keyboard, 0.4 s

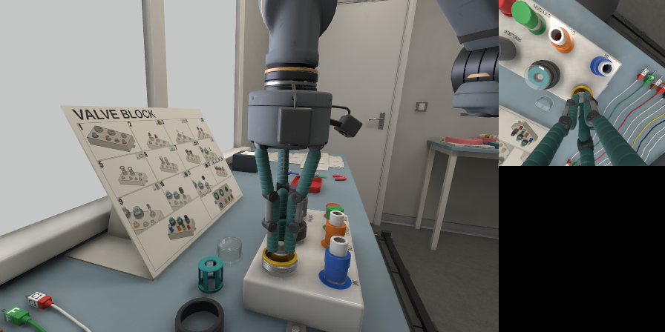R 50 177 313, 1 100 0, 84 -1 -54, 11. Camera 269, 1 22 97, 100 -3 0

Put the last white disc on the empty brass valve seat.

> z12
